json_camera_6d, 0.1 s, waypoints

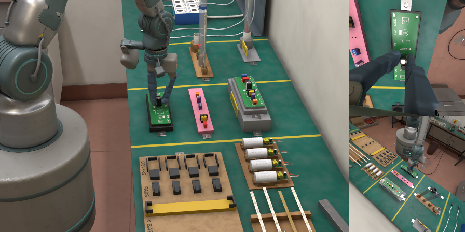R -55 -48 1721, -2 84 54, -99 -9 10, 16. Camera 1734, 0 -84 -54
{"arm": {"position": [-0.055, -0.048, 1.721], "rotation": [-0.132, 0.535, -0.835, -0.991, -0.086, 0.101], "gripper": 0.016}}

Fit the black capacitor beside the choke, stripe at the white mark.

{"arm": {"position": [-0.055, -0.045, 1.723], "rotation": [-0.131, 0.534, -0.835, -0.991, -0.084, 0.102], "gripper": 0.009}}
